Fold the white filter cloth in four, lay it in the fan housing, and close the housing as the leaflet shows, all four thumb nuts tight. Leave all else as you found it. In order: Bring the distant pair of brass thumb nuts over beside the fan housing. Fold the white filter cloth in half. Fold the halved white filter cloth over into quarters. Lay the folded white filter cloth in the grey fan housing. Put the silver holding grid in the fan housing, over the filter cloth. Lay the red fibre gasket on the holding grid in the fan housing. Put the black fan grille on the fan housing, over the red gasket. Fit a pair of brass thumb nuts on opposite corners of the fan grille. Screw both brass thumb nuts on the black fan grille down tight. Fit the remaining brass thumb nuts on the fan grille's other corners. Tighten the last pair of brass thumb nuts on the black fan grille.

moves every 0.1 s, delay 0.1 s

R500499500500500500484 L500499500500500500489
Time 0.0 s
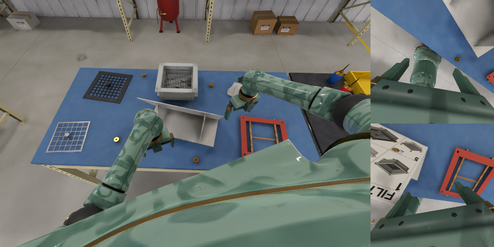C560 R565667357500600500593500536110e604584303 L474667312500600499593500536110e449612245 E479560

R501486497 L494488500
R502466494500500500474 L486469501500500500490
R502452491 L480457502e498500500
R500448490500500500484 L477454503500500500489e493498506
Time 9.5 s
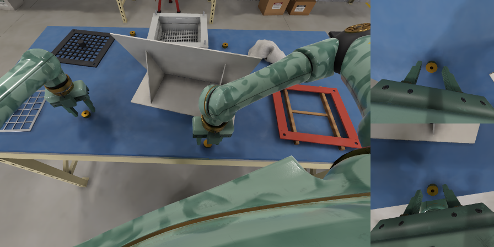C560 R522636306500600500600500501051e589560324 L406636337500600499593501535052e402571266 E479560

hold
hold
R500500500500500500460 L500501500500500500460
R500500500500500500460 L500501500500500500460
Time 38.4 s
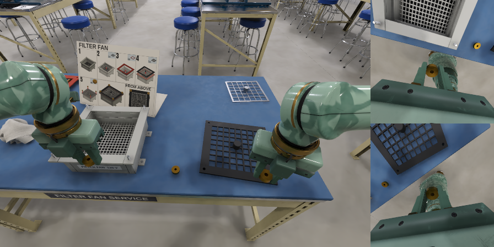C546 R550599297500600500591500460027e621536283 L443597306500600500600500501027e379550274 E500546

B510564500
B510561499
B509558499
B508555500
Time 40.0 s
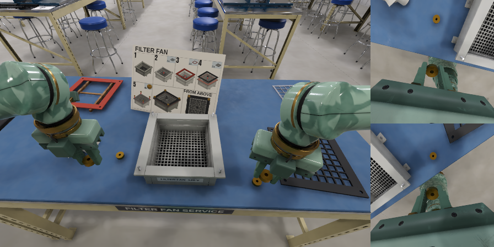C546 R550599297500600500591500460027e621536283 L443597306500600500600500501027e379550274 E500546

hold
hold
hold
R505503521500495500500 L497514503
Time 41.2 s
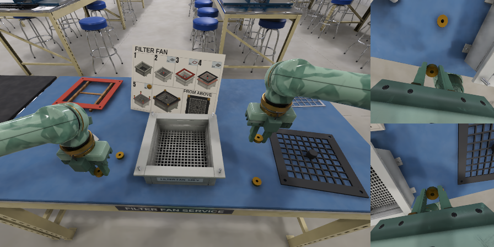C546 R560611335500600499600500494027e615547289 L437625311500600499600500497027e379564270 E500546

R504542515 L499533500
R502549507501499500500 L500527499
R501551502 L500521499
R500543500 L500515499
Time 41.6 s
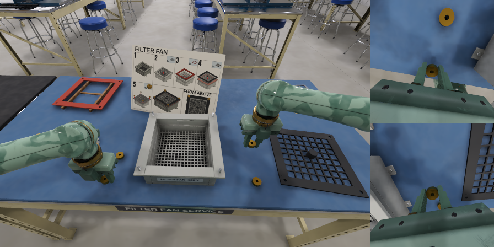C546 R561631339500600499600500497027e612558290 L437637311500600500600500497027e380570269 E500546

R499531499 L500512499
R499522499 L501510499
R500517499500500500522 L500509500501500499522
R500509500 L500506500
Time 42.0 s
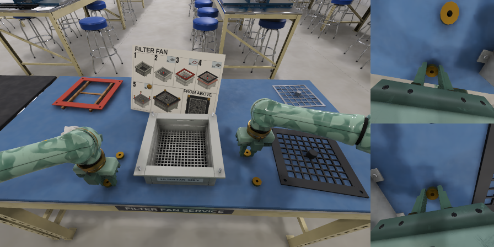C546 R561642339500600500600500497034e610564290 L437642311500600500600500497028e381573268 E500546

hold
hold
hold
hold
R500486499 L500477499500499500500
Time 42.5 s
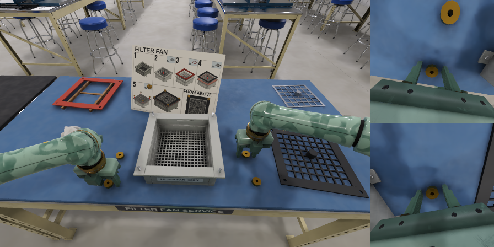C546 R561643339500600500600500497049e609565291 L437642312500600500600500497049e381573268 E500546

R500473499 L499454499
R500466499 L499442500
R500466499500499500500 L500441500
R500467500 L500441500
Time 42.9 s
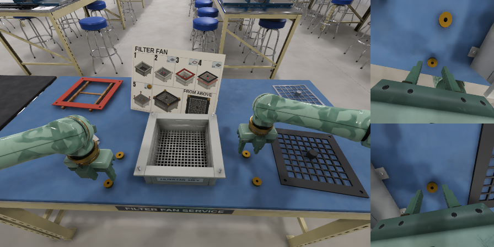C546 R561632339500600500600500497049e612558290 L437624312500600501600500498049e378563270 E500546

R500467500 L501442500
R500467500 L506447501499499500500
R500467499 L513454503
R500468499500499500500 L523465507
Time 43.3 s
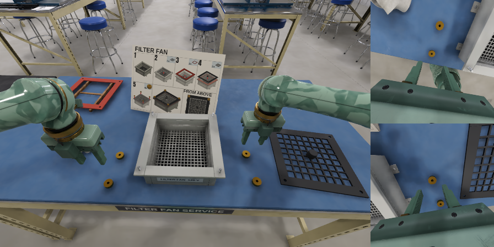C546 R561618339500600500600500498049e614551290 L439601312501600501600499499049e379552274 E500546

R500468499 L533475511500500501500
R500469499 L543485514
R499470499 L550492516e540496539
R497472497 L554496517500499500500e544499537
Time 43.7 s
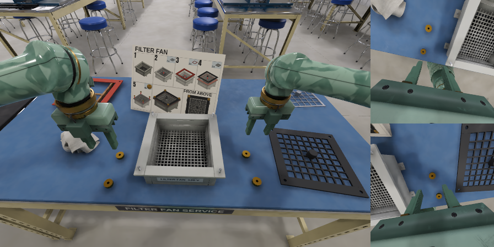C546 R561604339500600500600500499049e614544290 L454592317500600500600500499049e392547289 E500546

R494475495 L555497517e549499534
R490478491500499500500 L555497518
R487481487 L555497518
R483485483 L555498517
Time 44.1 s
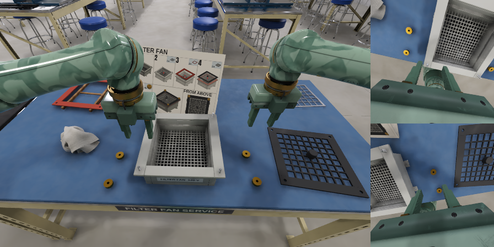C546 R558594336500600501600500500049e614538290 L477591325499600499600501500049e413546302 E500546

R481489482 L551498516501499499500e549500515
R487494488 L533498510
hold
R498499499
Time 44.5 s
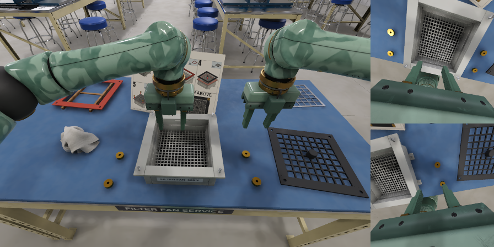C546 R552591331500600501600500500049e612536291 L494590330499600499600501501049e427545306 E500546

L499500500
hold
B500504500
B501510500
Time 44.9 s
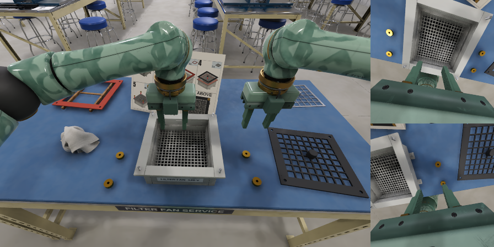C546 R552590331500600500600500500049e612535291 L494590331500600500600500500049e426546306 E500546

B501518499
B501525499
B502532499
B502539500
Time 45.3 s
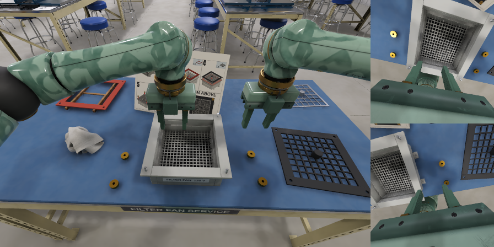C546 R552590331500600500600500500049e610536291 L494590331500600500600500500049e425546307 E500546

B503545499
B503550499
B503555499
B503559499
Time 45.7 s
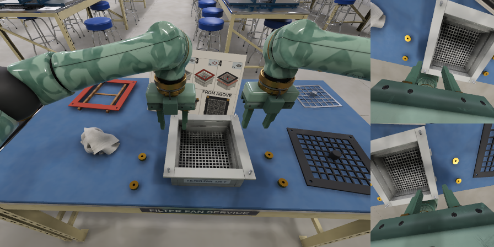C546 R552591331500600500600500500049e609536291 L494590331500600500600500500049e424546306 E500546

B504563498
B504566498
B504568499
B504569499
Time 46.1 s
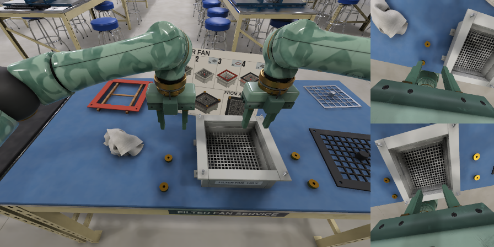C546 R552590331500600500600500500049e609536291 L494590331500600500600500500049e423546306 E500546

B504570498
B504570498
B504569499
B504566499
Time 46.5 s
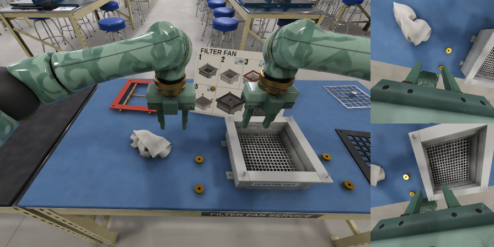C546 R552590331500600500600500500049e609536291 L494590331500600500600500500049e423546307 E500546

B504563499
B504560498
B503556498
B503551499
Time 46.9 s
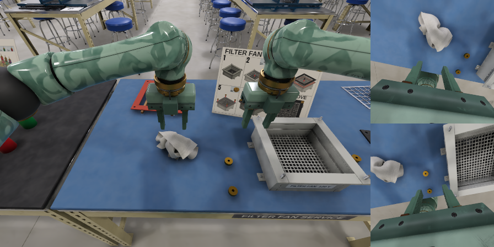C546 R552590331500600500600500500049e610535291 L494590331500600500600500500049e424546307 E500546

B502546500
B502540499
B502533499
B502526499
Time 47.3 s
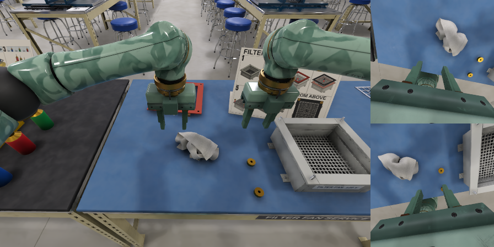C546 R552590331500600500600500500049e611535291 L494590331500600500600500500049e426546307 E500546

B501519500
B501512500
hold
hold
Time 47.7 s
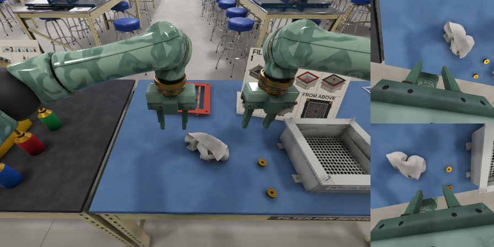C546 R552590331500600500600500500049e613536291 L494590331500600500600500500049e427546307 E500546

hold
hold
hold
hold
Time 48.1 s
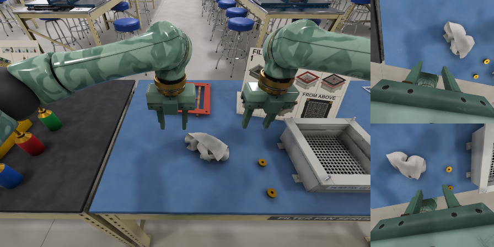C546 R552590331500600500600500500049e612535291 L494590331500600500600500500049e427546306 E500546

hold
R499501499502498500500 L499499499
R493511494509486498500 L494499500
R486521490517473496497 L488500500
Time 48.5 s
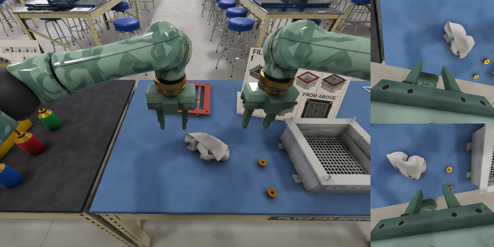C546 R551591331500600503600500503049e613537291 L494590330500600500600500500049e426545306 E500546

R482525487520466494500 L486500500
R481525487521465492500 L486500501
R482525488521466489500 L486499501
R481525488521467486500 L485499501
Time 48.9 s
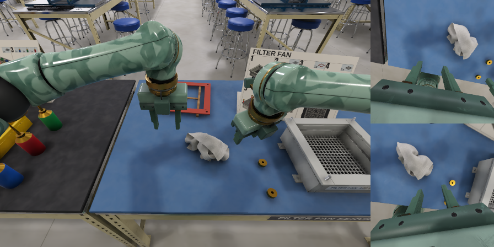C546 R544602325502595532586482547046e613547291 L488591331500600500600500500049e421546305 E500546

R481524487521469484500 L485499501
R482523487521470481500 L485500501
R484523490521472479500 L486500501
R485524492521473477500 L486500501
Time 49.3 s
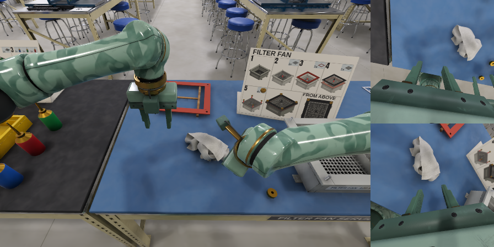C546 R536612320502580561549446569046e605558295 L482590332500600500600500500049e415546303 E500546

R488525496520476475500 L486500500
R491526500518480476500 L486499500e488504495
R494529504512488485500 L486499501
R497530506505495494500e487510502 L487500501
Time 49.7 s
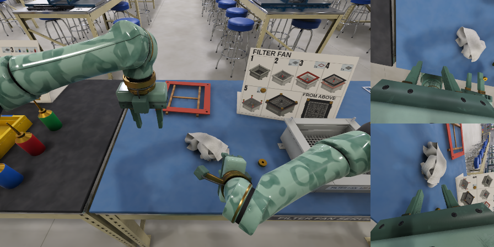C546 R532624319503559581505419559046e594569298 L476590332500600500600500500049e411547301 E500546

R500520504 L492500500
hold
hold
hold
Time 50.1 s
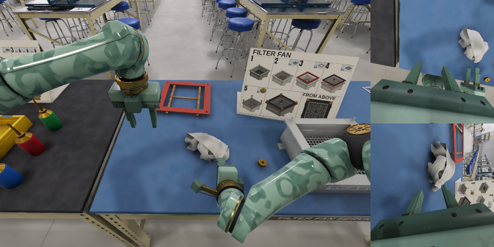C546 R531631320502557582501418557046e592570298 L473591332500600500600500500049e409547300 E500546

R501500509
R501501517
R501501520
R501500520
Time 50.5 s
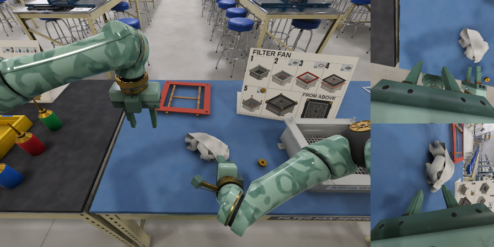C546 R531631325503557582501418557046e592567299 L473591332500600500600500500049e409547300 E500546

R501499520e498487505
R501498519500500500497e498487505
R500495511e500490503
R500492504500500500493
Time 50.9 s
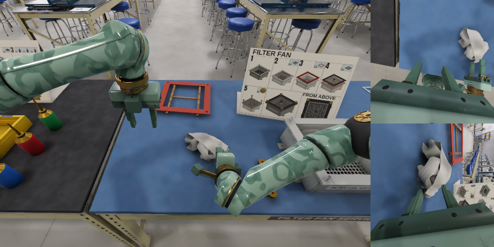C546 R532631333503557582501418557043e592562301 L473591332500600500600500500049e409547300 E500546

R500491500
R500492500500500501488
R500494501
R500496501500500500488
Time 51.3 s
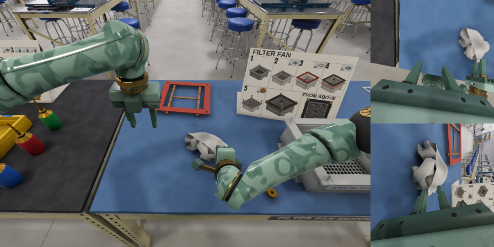C546 R532627334502557582502418557024e593560301 L473591332500600500600500500049e409547300 E500546

hold
R500501498500500500488
R500502497
R500503496
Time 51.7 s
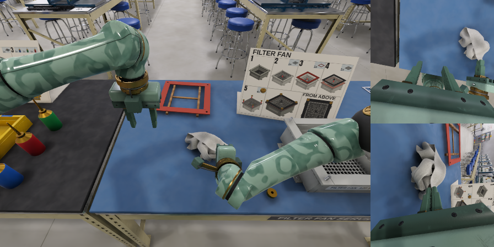C546 R532627334502557582502418557002e593561301 L473591332500600500600500500049e409547300 E500546

hold
hold
hold
hold
R501499501500496500500 L509514506500499500496
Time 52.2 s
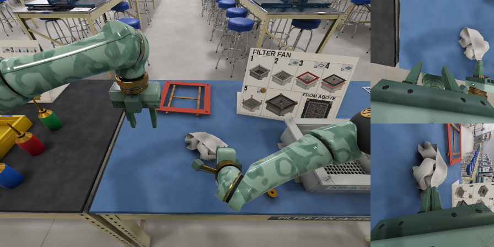C546 R532628333502557582502418557002e593561301 L473591332500600500600500500049e409547300 E500546

R502498502499492500500e512491497 L519528513500499500491
R503498502499490500500e519494493 L525534517500499500500
R503497502499489500500e521497490 L525534516500499500496
R502497501500489500500e521498489 L524534515501499500500
